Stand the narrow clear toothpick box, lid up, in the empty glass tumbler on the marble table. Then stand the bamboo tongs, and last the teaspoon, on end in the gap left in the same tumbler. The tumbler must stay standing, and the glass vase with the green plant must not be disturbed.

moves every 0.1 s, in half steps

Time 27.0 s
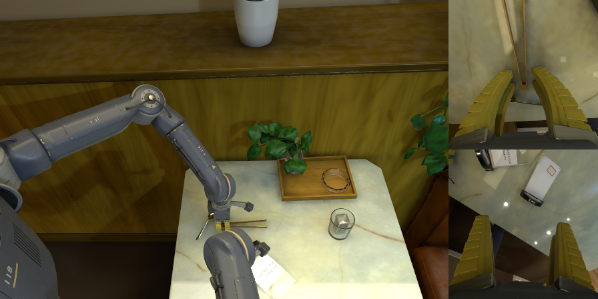C549 R491728324500600500553500415110e497656239 L480793410500600500499500400035e427680451

hold
L500500500500500500465
hold
hold
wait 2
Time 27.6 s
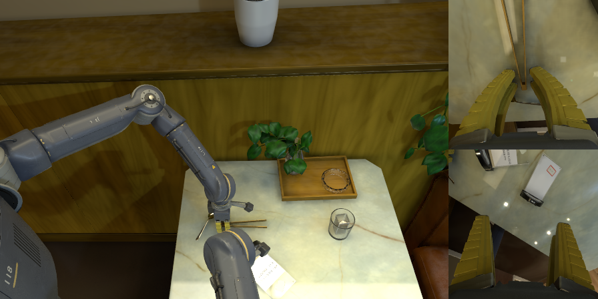C549 R491728324500600500553500415110e497656239 L480793410500600500499500400020e427680451

hold
hold
hold
hold
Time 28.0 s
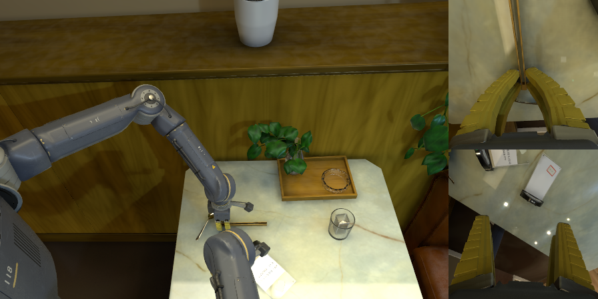C549 R491728324500600500553500415110e497656239 L480793410500600500499500400008e427680451

hold
hold
L508486500
L518468501502502499500
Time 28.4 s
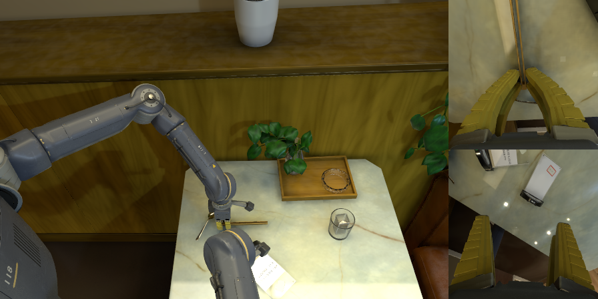C549 R491728324500600500553500415110e497656239 L481792410500600500499500400008e428679451

L536456498507512496500
L547454495512524495500
L553456497516530494500
L551462496519532493500
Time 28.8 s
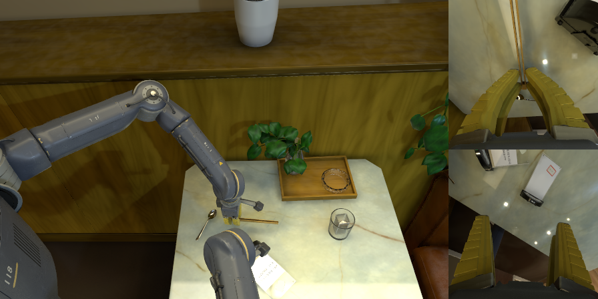C549 R491728324500600500553500415110e497656239 L490783409504600507484508402008e432673447

L552464495521532492500
L554466495521532492500
L553466497521532492500
L551466496521532494500
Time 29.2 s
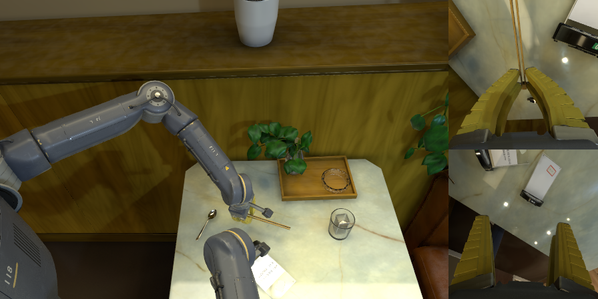C549 R491728324500600500553500415110e497656239 L503774408514597522460526412008e438669440

L550466494521532492500
L550464494523530492500e515496477
L548464493525530493500e515500477
L545466495526530491500
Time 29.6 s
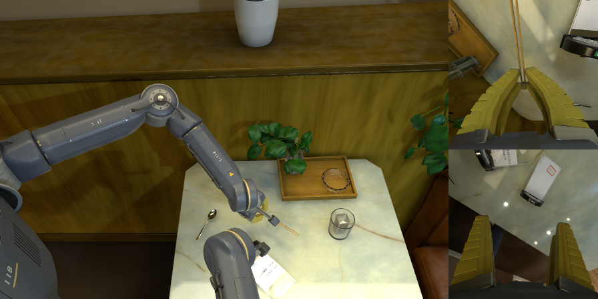C549 R491728324500600500553500415110e497656239 L513767407525591534443542429008e442667434

L547466491526528491500
L546466493526528491500
L546466493526528491500
L545466495526526491500e511500478
